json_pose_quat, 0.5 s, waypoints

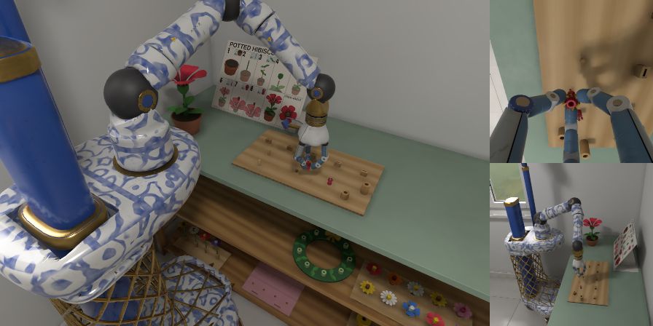R 420 -304 76, 1 0 -100, 88 -47 1, 15, tips 0 -16 146, 14 8 146, -13 7 146. Camera -336 -548 669, 67 43 -61, 54 -84 0
{"arm": {"position": [0.420, -0.304, 0.076], "rotation": [0.003, 0.858, 0.514, 0.003], "gripper": 0.015, "thumb": [0.000, -0.016, 0.146], "index": [0.014, 0.008, 0.146], "middle": [-0.013, 0.007, 0.146]}}

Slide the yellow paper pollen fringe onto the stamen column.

{"arm": {"position": [0.432, -0.133, 0.156], "rotation": [-0.010, 0.808, 0.589, 0.001], "gripper": 0.000, "thumb": [0.000, -0.010, 0.143], "index": [0.005, 0.003, 0.141], "middle": [-0.004, 0.002, 0.142]}}
